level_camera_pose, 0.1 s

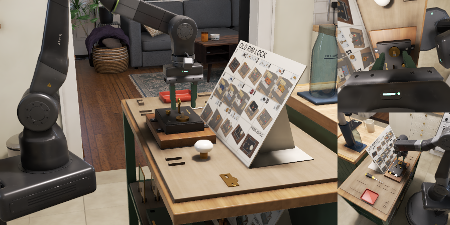R 34 417 1335, 0 100 -1, -97 -1 -22, 50. Base. Camera 542, -1 31 95, 100 2 0
R509604584500600499403499478050 B500500500

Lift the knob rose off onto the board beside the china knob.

R508606586499600500403499478050
